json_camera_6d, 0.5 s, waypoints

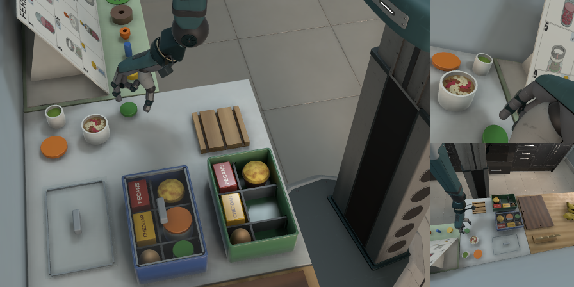R -186 -95 1384, -13 81 58, -91 -32 25, 37, tips 15 11 125, 15 82 125, 6 44 74. Camera 1076, 0 -62 -78
{"arm": {"position": [-0.186, -0.095, 1.384], "rotation": [-0.388, 0.495, -0.778, -0.913, -0.322, 0.250], "gripper": 0.037, "thumb": [0.015, 0.011, 0.125], "index": [0.015, 0.082, 0.125], "middle": [0.006, 0.044, 0.074]}}

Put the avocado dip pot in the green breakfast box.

{"arm": {"position": [-0.200, -0.103, 1.394], "rotation": [-0.421, 0.472, -0.775, -0.896, -0.350, 0.273], "gripper": 0.037, "thumb": [0.016, 0.011, 0.125], "index": [0.015, 0.082, 0.125], "middle": [0.006, 0.044, 0.074]}}
